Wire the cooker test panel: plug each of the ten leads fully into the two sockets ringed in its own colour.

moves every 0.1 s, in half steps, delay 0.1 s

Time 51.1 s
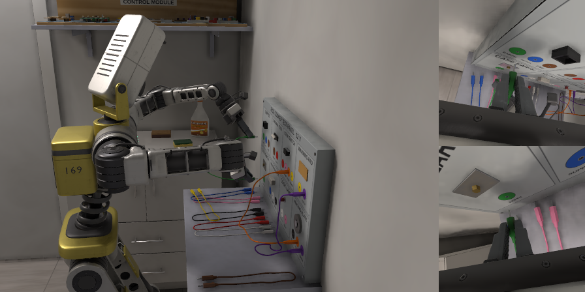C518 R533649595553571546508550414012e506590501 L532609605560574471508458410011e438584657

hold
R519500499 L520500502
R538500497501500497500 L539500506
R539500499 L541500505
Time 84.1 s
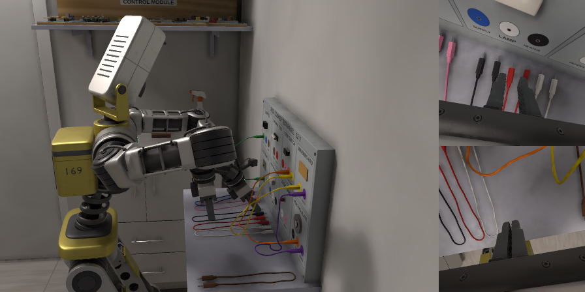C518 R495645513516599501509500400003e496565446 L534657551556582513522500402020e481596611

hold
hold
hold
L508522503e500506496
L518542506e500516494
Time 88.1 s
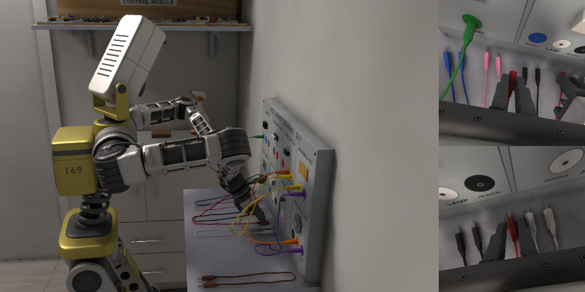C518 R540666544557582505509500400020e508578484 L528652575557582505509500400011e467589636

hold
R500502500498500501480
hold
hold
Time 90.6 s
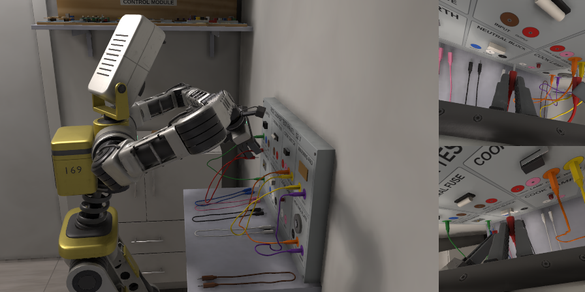C518 R532599535554575538509541409012e490555443 L528611555560575473509460409011e466576636

R529552501 L541498500
R515532500 L523498504
L507498501
R498500501
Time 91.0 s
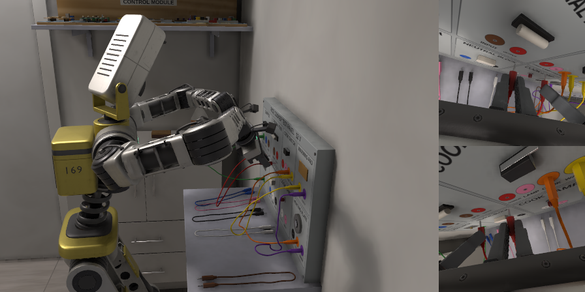C518 R539609535554574540508542410012e493561443 L537609554560574470509457410011e469577632

hold
L500502500
hold
hold
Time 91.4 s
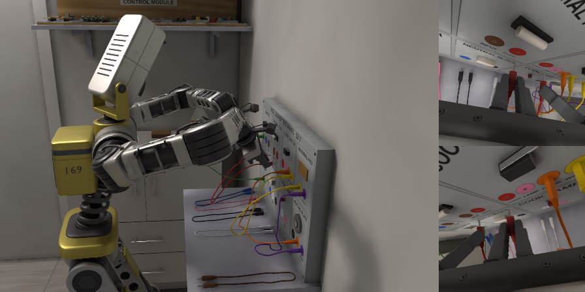C518 R539609535554574540508542410012e493561443 L537609554560574471508457410011e469577632

hold
hold
hold
hold
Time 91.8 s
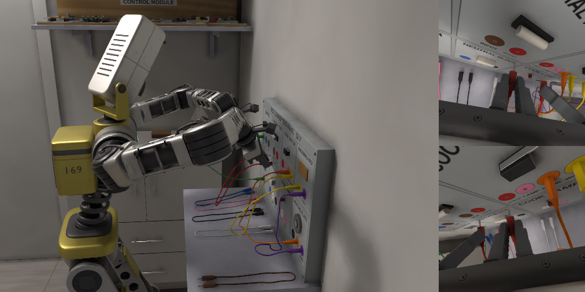C518 R538609535554574540508542410012e493561443 L537609554560574471508457410011e469577632

hold
hold
hold
hold
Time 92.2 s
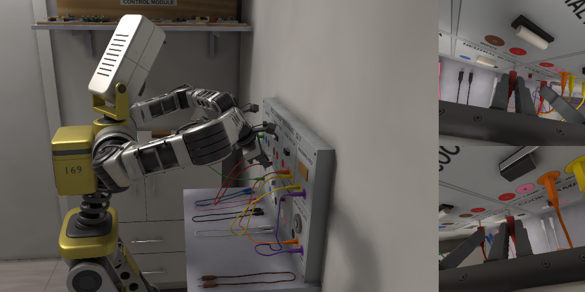C518 R538609535554574540508542410012e493561443 L537609554560574471508457410011e469577632

hold
hold
hold
hold
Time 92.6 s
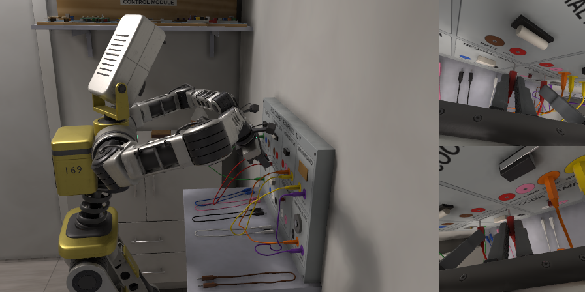C518 R538609535554574540508542410012e493561443 L537609554560574471508457410011e469577632

hold
hold
R517502499 L519502503
R530502500 L535502505
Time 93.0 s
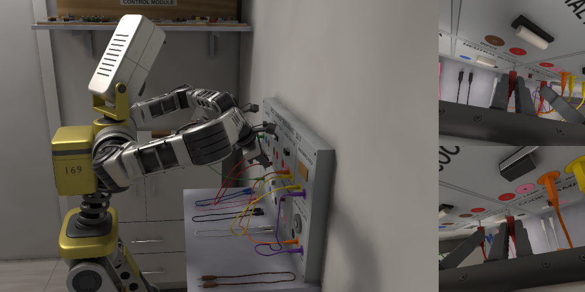C518 R539609535554574540508542410012e493561443 L537609554560574471508457410011e469577632

R532502500 L535502505
R524500501 L527500502
R520498502 L525498503
R527500502 L532498504
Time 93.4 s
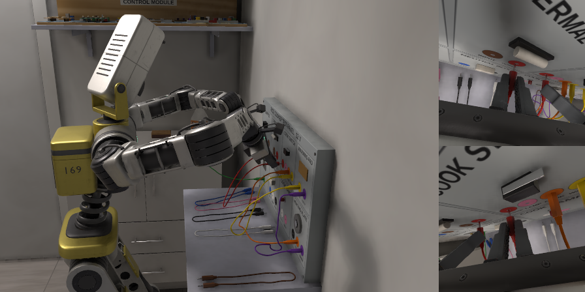C518 R544609535553575540509542410012e495562444 L542609554559575470509458410011e470578630

R530500500e501494508 L541498505
R533500502501502497500 L550498506
R539500501 L558498509
R544500501 L548508506
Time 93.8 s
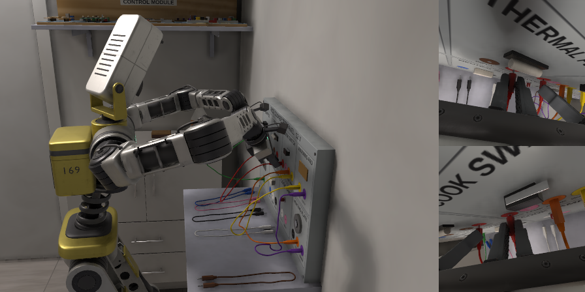C518 R547609535552575540508542410012e495562446 L545609554558576470508458410012e471578628

R537500500 L533502506
L531502507
R528500499 L522502506e498490501
R519500499 L513502505
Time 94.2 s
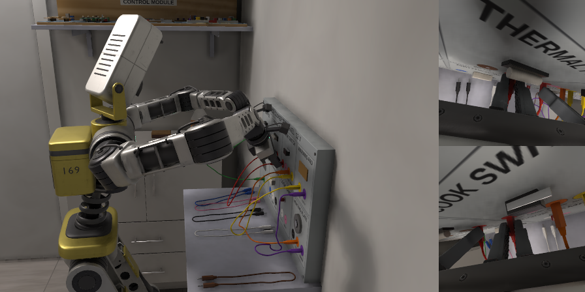C518 R547609536551576540508542410012e496562447 L547609554558576470508458410011e472579627

R510500498 L504502505
R503500497 L497502503
R501500497 L497502503
hold
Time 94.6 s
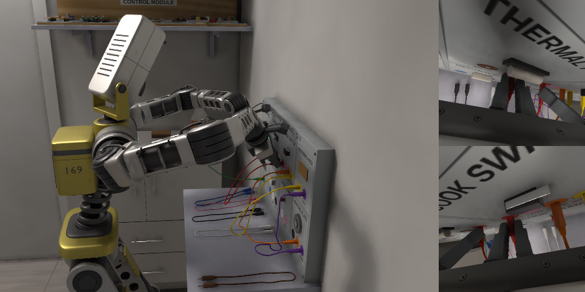C518 R547609536553575540508543410012e495562445 L547609554560574470508457410011e472578629

hold
hold
hold
hold
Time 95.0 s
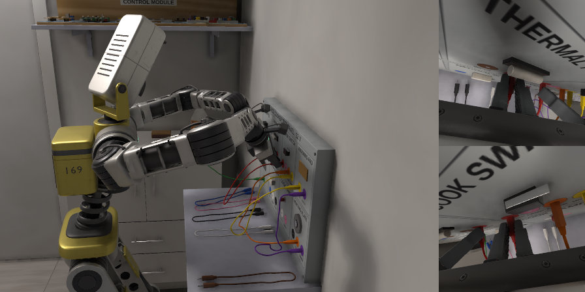C518 R547609536553574540508543410012e495562445 L547609554561574470508457410011e471578629

hold
hold
hold
hold
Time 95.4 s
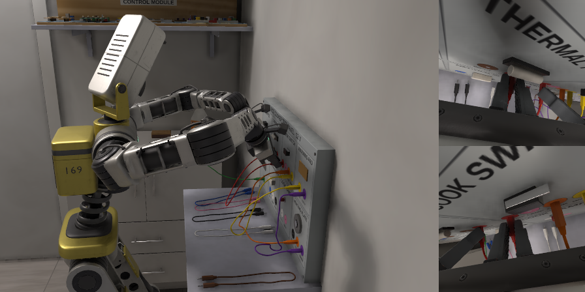C518 R547609536554574540508543410012e495562445 L547609554561574470508457410011e471578629

hold
hold
hold
hold
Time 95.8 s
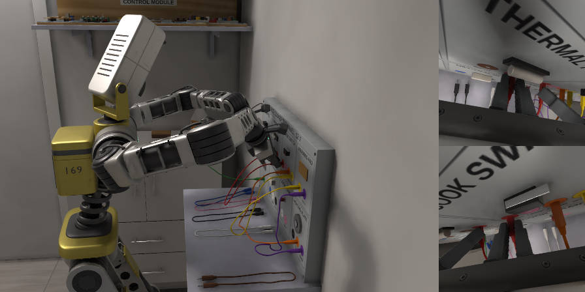C518 R547609536554574540508543410012e495562445 L547609554561574470508457410011e471578629

hold
L500500500500500500500
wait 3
R501500497500500500510 L498500501500500500510
R501500497500500500509 L500500500500500500509
hold
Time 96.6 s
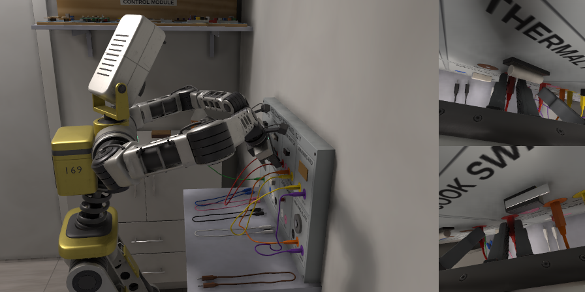C518 R547609536554574540508543410017e495562445 L547609555561574470508457410021e471578629

hold
R492494497 L493496503
R474478489 L470480510501498502500
R451466481498500501500 L443466513503500503500
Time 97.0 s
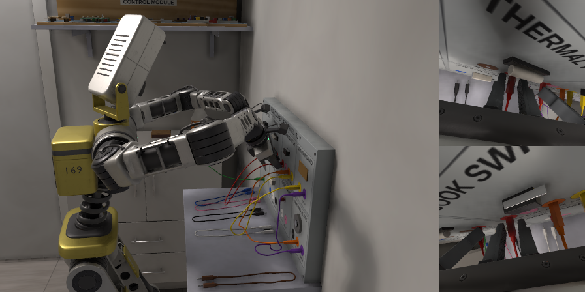C518 R547609535554574540508542410021e495562445 L546609555561574470508457410020e471578629

R424470477493498505500 L417468508507502508500
R404480481489496509500 L401480502509504511500
R394492485484496513500e477470492 L394490494511504515500e477468514
R390498489483496516500e479466502 L389498492514504518500e485464506
